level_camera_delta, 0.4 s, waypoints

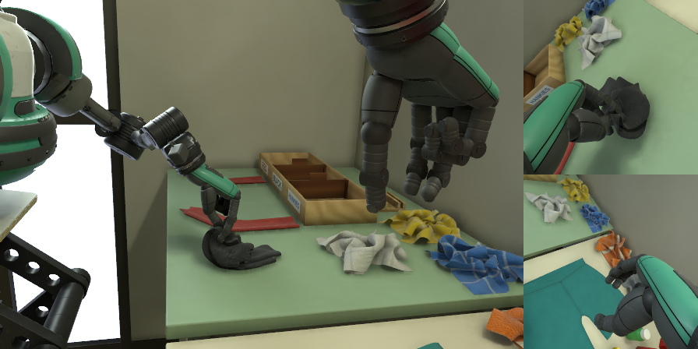R 122 99 339, -1 100 1, 78 0 63, 49, tips 15 15 125, 23 79 126, 6 79 126, -10 40 66, -22 39 59. L -72 323 752, -5 100 -3, -97 -6 -23, 0, tips 15 -59 117, 29 -52 125, 5 -40 119, -10 -43 56, -22 -42 51. Base. Camera 377, 1 26 97, 100 -4 0

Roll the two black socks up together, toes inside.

R500500500t500500500m500500500r500500500l500499499 L490511508501518493500t501507503i493504498m501492504r500504504l501502505 B500500500
